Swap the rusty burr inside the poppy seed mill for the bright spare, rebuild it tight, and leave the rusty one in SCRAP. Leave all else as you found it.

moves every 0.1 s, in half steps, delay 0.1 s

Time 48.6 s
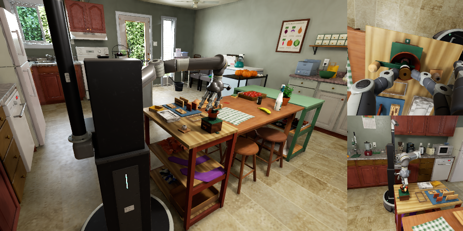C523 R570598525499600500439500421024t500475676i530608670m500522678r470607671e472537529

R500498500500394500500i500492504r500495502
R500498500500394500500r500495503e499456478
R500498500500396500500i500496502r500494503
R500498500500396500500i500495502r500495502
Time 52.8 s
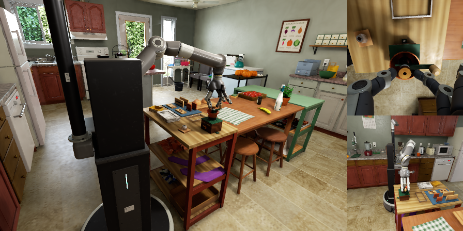C523 R570597525500600500596500527038t500469675i530620662m500530678r470622659e474512511

R500500498500608500500i500503497
R498502500500608500500i500503497e493538537
R500502500500606500500i500506494
R500500500500606500500
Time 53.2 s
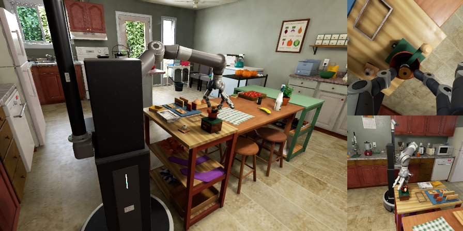C523 R570598525500600500585500447038t500469675i530617663m500530678r470622659e472519518

R500500500500608500500
R500500500500608500500e498544531
R500502502500606500500
R500502500500606500500
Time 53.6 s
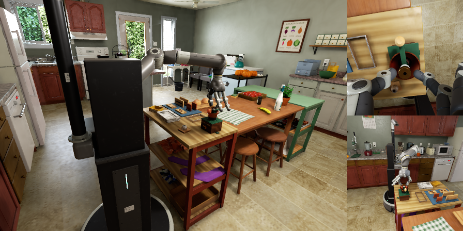C523 R570597525500600500517500402038t500469675i530619662m500530678r470622659e471528525

R500500498500608500500e501550524
R500500500500600500500
R500502502500560500500
hold
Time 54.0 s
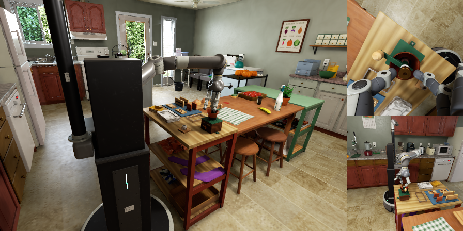C523 R570598525500600500445500417038t500469675i530619662m500530678r470622659e472538529

R500500498500502500500
hold
hold
hold
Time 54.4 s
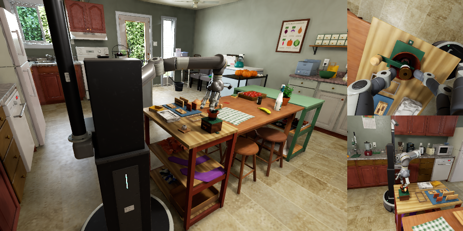C523 R570598525500600500442500419038t500469675i530619662m500530678r470622659e472538529

hold
Rt500508500m500492500r500502498
R500500500500498500500t500501500m500497500
Rt500506499i500503497m500491498r500500499
R498498498500494500500t500504500i500506495m500499500r500503497
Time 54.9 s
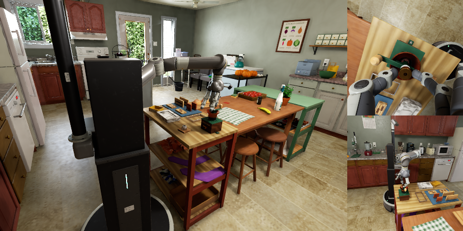C523 R570598525500600500443500418030t500472675i530618662m500525678r470621661e472537529

R498500500500482500500m500501500
R500500500500466500500t500501500m500497499
R500498498500436500500t500505498i500500499m500488496r500502498
R500498498500408500500t500510496i500494505m500480493r500497502e498460482
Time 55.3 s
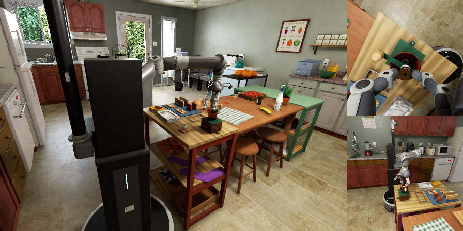C523 R570598525500600500469500405027t500474676i530623658m500524677r470620661e471533527

R498498500500398500500t500512496i500493506m500481493r500494505
R500498500500396500500t500513496i500492506m500482494r500494505
R498498500500396500500i500492506m500482494r500496503e502458473
R500498500500394500500i500492506r500496503
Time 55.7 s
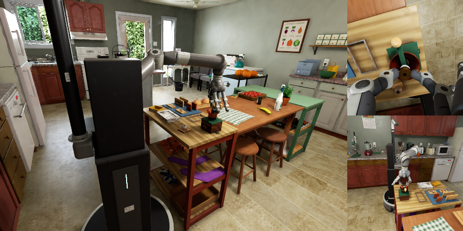C523 R570598525500600500546500411024t500475675i530614666m500522677r470612668e472524521

R500498500500394500500i500492505m500481493
R500498500500396500500i500492505r500497502
R498498498500398500500e504470473
R498498500500396500500i500494503
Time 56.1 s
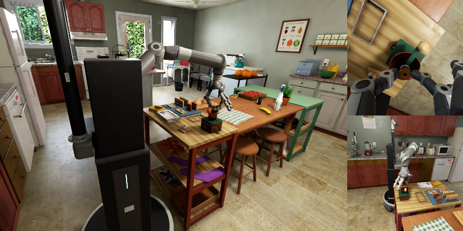C523 R570598525500600500596500473024t500475675i530605671m500522677r470608670e473515515

R500500500500396500500
R500498498500396500500i500495503
R500498498500396500500i500495502
R500498500500396500500
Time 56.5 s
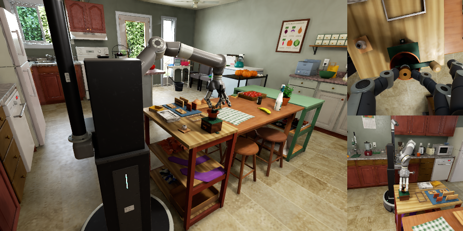C523 R570598525500600500586500551024t500475675i530599675m500522677r470608670e475509507

R500500500500396500500e511484474
R500500500500396500500i500497501
R498498500500396500500
R500498498500396500500
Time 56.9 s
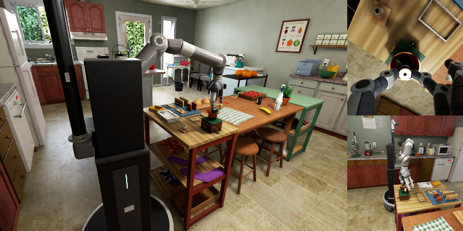C523 R570598525500600500522500597024t500475675i530595676m500522677r470608670e477505500

R500498500500396500500
R500500500500396500500
R500498500500396500500
R500498498500404500500
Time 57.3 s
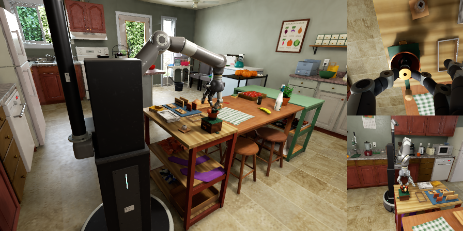C523 R570597525500600500445500583024t500475675i530594676m500522677r470608670e480502493

R500498500500442500500
R500496500500480500500
hold
hold
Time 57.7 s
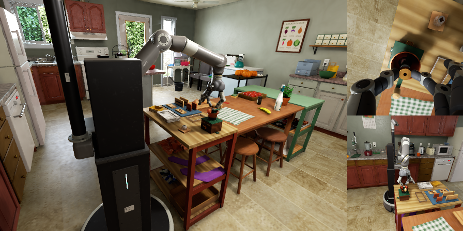C523 R570597525500600500425500566024t500475675i530594676m500522677r470608670e481502491

hold
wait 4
R498490500
R492482501
R474478504500504500500
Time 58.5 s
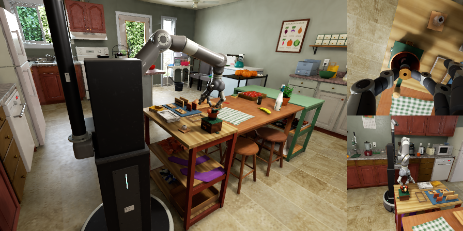C523 R569595525500600500425500566024t500475675i530594676m500522677r470608670e480501491

R450482507500506500500
R429500512500508500500e446466501
R417526513498510500500
R419548513498512500500
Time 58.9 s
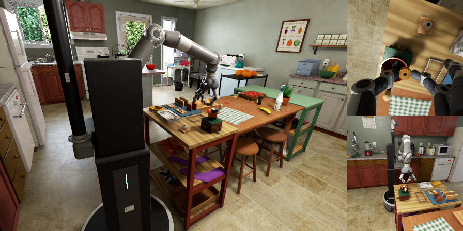C523 R555596528500600500429500571024t500475675i530594676m500522677r470608670e469494491

R429562510500512500500
R439574508500512502500
R448584507500512502500
R462590505500512500500
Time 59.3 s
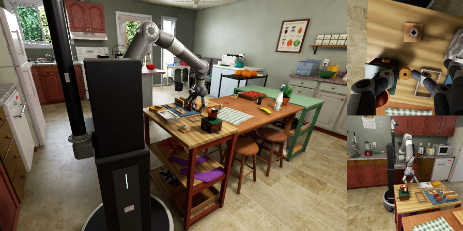C523 R541612530500600500436500577024t500475675i530594676m500522677r470608670e464493493

R472592504500512500500
R482588502500510500500
R490580501500506500500
R496560501502504500500
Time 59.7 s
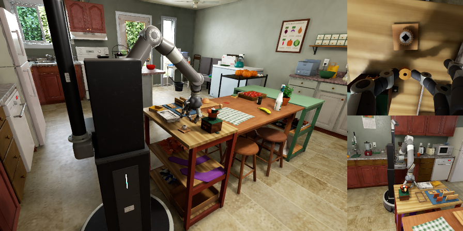C523 R537632530500600499442500582024t500475675i530594676m500522677r470608670e468499500

R498542500
R500526498
R500516500
R500508500
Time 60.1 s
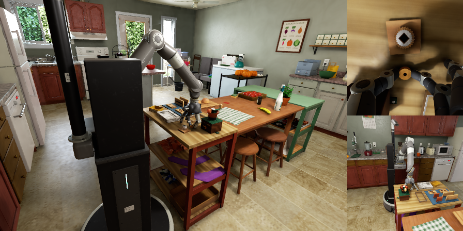C523 R537639530500600500443500582024t500475675i530594676m500522677r470608670e471502501

hold
hold
Rt500506498m500490497
R500500500t500501500m500499500
R500498500t500498500m500501500
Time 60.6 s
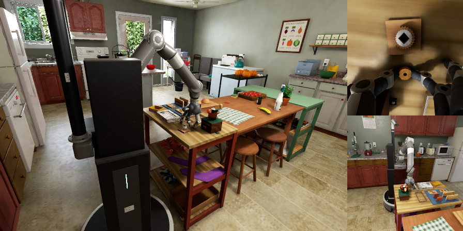C523 R537639530500600500443500582025t500475675i530594676m500523678r470608670e471502502

Rt500497500m500502500
R500498500t500496500m500503500
R500496500
R500490500
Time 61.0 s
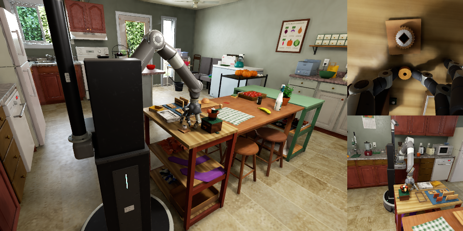C523 R537638530500600500443500582032t500471675i530594676m500526678r470608670e471502501

R500486500t500498500i500514493m500502500r500508495
R498482500i500520489m500502500r500512491
R498480500i500520488r500512491
R500486500t500499500i500516489r500509493
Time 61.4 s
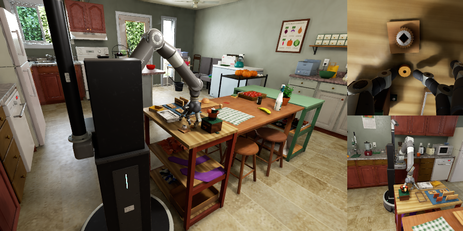C523 R537635530500600501443500582036t500470675i530612667m500528678r470617664e469500500

Ri500512491m500501500
Rr500504496
Ri500504497r500504496
Rt500499500
Rt500491504i500496503m500509503r500499500
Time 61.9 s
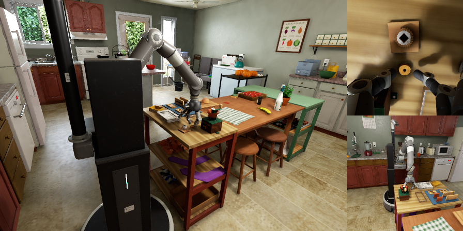C523 R537634530500600500443500582037t500469676i530624658m500529678r470620661e469499500

Rt500471506i500486510m500528505r500490507
Rt500452504i500481513m500542503r500479513
Rt500448497i500477512m500550497r500482510
Rt500465495i500487506m500536495r500490505
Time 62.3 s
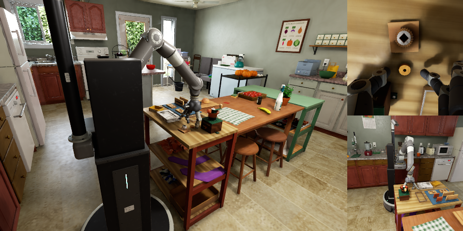C523 R537634530500600500443500582103t500436682i530603673m500562683r470602674e469499500

Rt500481495i500494502
Rt500489496i500496501r500495501
hold
R500498500t500501499i500493501m500497500r500492501
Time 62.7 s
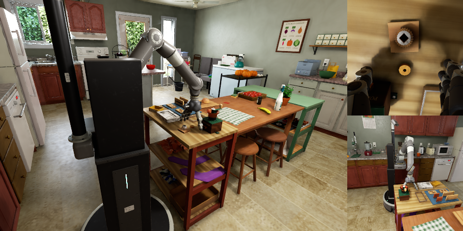C523 R537634530500600500443500582152t500409677i530592678m500590678r470593677e469499500

R500488500t500511499i500487500m500489499r500487500
R500474500t500512500m500489500r500488500
R504452497t500510499i500489499m500490499r500489499
R510432499t500508500i500489500m500489500r500489500
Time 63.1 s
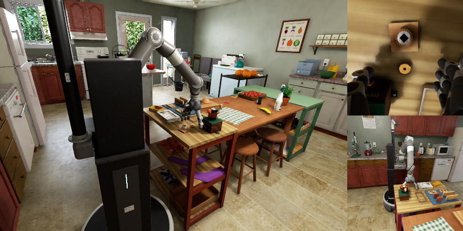C523 R537630530500600500443500582137t500419676i530579678m500579678r470579678e467497498

R518418498t500506500i500488500m500489500r500488500
R526414496t500506500i500488500m500488500r500488500e485482482
R537416493t500507500i500495500m500496500r500495500e496490486
R548424494500502502500t500508499i500496500m500496500r500496500e509498489
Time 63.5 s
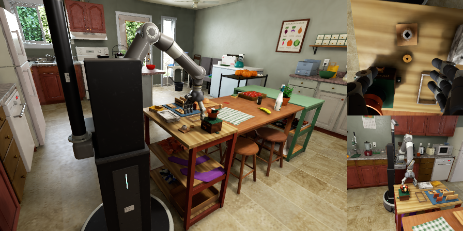C523 R541612529500600501443500582116t500426676i530565678m500565678r470565678e464492493

R561434490t500508499m500497500
R573446488t500498500i500497500m500498500r500497500
R581462489t500503501i500495500m500494500r500495500
R585482488t500501500i500499500m500500499r500499500
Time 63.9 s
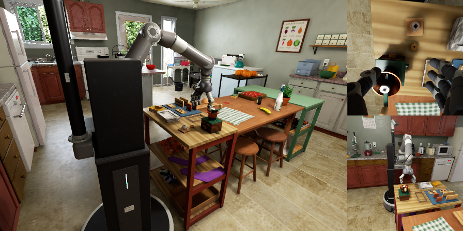C523 R556598527499600501444499583108t500431676i530562678m500563678r470562678e471496492

R571508488502500500500t500508500i500498500m500497500r500498500
R551530491502500500500t500503499i500502500m500502500r500502500
R526540496
R508542501
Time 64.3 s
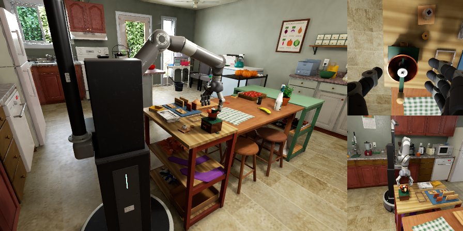C523 R569601525499600501444498583102t500436676i530561678m500561678r470561678e481504494

R500532500
R500520498
hold
hold
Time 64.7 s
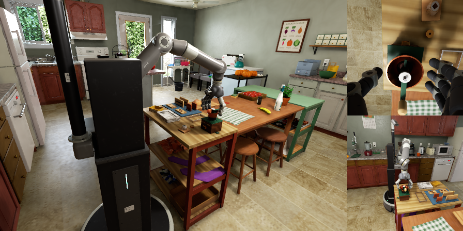C523 R570607525499600502444498583103t500436676i530562678m500562678r470562678e482505495

R498500500
hold
Rt500505500i500496500m500496500r500495500
Rt500512500i500488500m500488500r500488500
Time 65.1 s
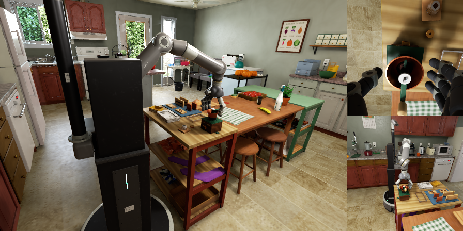C523 R570607525499600502444498583103t500436676i530562678m500562678r470562678e482505495

Rt500512500i500488500m500488500r500488500
Ri500488500m500488500r500488500
Rt500500501i500488500m500499500r500488500
Ri500499500m500497500r500499500
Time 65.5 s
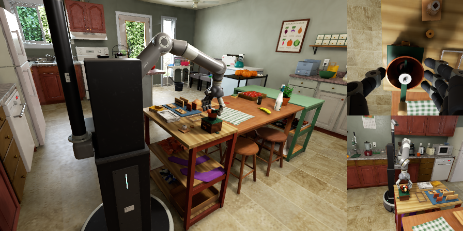C523 R570607525499600502444498583084t500445676i530548678m500552678r470548678e482505495

Rt500509500i500498500m500493500r500498500
Rt500517498i500496499m500489499r500496499
R500498500
R500492500t500520498i500490499m500482499r500489499
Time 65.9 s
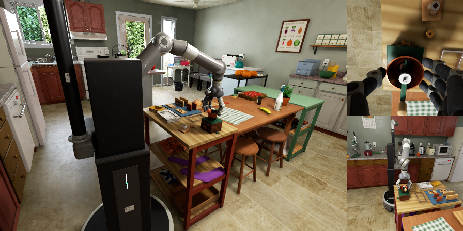C523 R570607525499600502444498583082t500447676i530543678m500552678r470545678e482505495

R500482502t500520497i500491499m500481498r500489499
R498466502m500480498r500489499
R498452500m500481498
R500442500i500494499
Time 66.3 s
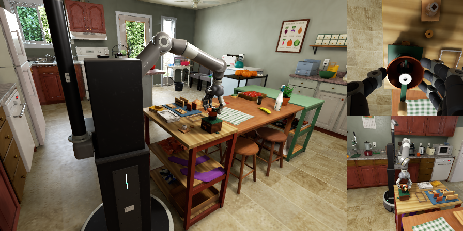C523 R570602525499600502444498583082t500447676i530541677m500551678r470543678e480503493

R500440502
R503448504
R505458507
R513474518
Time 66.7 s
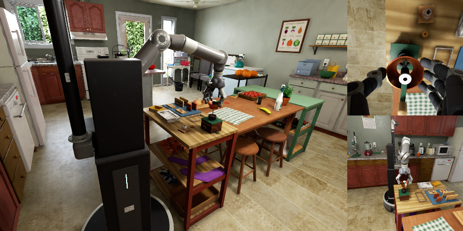C523 R570590526499600502444498583082t500447676i530541677m500551678r470543678e479501492

R523488533
R533506548
R540524557
R545546563
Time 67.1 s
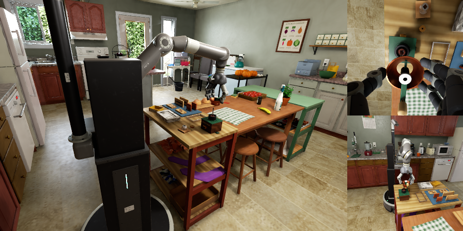C523 R576589534499600501444498583082t500447676i530541677m500551678r470543678e487512497

R543564563
R538582555
R531592546
R525598533
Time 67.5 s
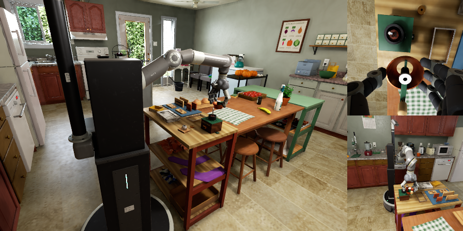C523 R585604547498600501444498583082t500447676i530541677m500551678r470543678e499533502

R517598524
R510590515
R507578507
R504560501
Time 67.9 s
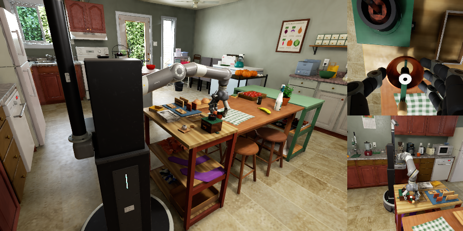C523 R588625552499600501444498583082t500447676i530541677m500551678r470543678e503546504

R502542500
R500524500
R498514500
R500506500
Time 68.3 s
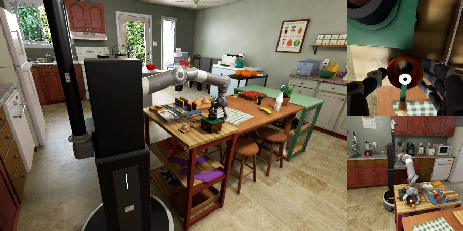C523 R588633552499600501444498583082t500447676i530541677m500551678r470543678e503548505

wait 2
Rt500511500i500497500m500491500r500495500
Rt500499500i500499500m500499500r500499500
R500500500t500498500i500502500m500501500r500501500
R500498500t500498500i500503500m500503500r500503500
Rt500497500i500504500m500504500r500504500
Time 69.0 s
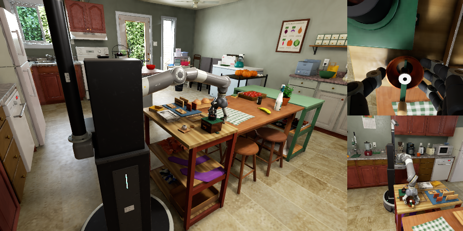C523 R588634552499600502444498583086t500444676i530542678m500553678r470544678e503548505

R498496500t500493500i500512500m500508500r500513500
R498488500t500492500i500515500r500514500
R500476498t500497500m500503500r500510500
R495454491500496500500m500499500
